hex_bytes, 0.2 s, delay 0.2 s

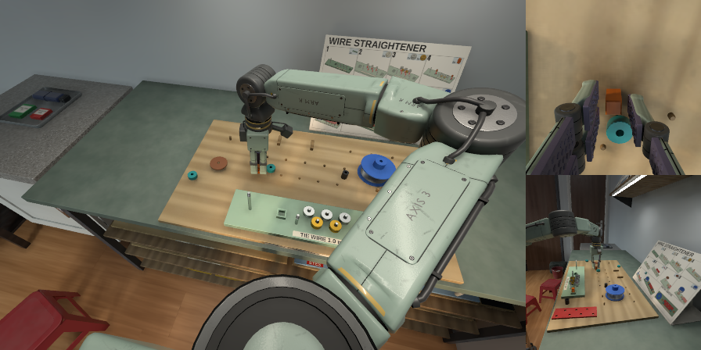R -11 508 456, 0 100 0, 4 0 100, 26. Base. Camera 1316, 0 77 63, 100 0 0

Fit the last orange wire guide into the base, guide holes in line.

800800800800800800EAC800800800
